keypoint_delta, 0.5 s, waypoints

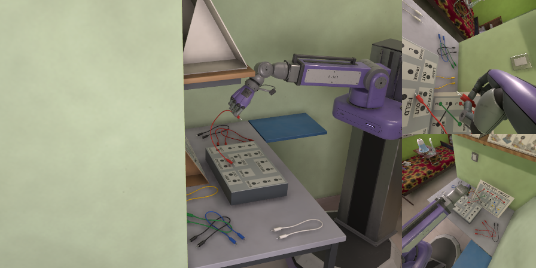R 141 833 1736, -43 88 18, -41 -1 -91, 0, tips 19 37 104, 19 56 103, 7 32 70, -8 29 64, -17 31 57. Base. Camera 1928, 0 47 88, 100 0 0

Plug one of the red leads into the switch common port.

R465642615407440442426440439t502518486i503485490m500500500r499499499l501500501
